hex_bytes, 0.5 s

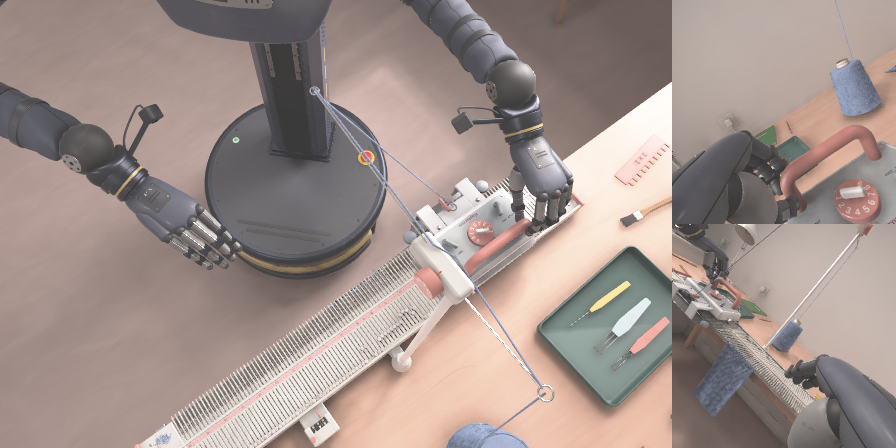R -216 844 298, 35 91 -24, 75 -42 -51, 96, tips 15 -12 123, 21 106 124, 4 106 125, -12 107 122, -28 104 102. L 297 861 326, 4 89 -46, -44 43 79, 11, tips 15 -33 124, 21 -63 125, 4 -54 124, -12 -54 122, -28 -56 109. Camera 1721, -2 94 35, 100 2 0

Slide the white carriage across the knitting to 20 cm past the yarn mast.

80080080080080080000080080080080080080080080080080080080080080080089F7F382E800800800FFF81577C7A68018607D280681F7F7800800800800800800
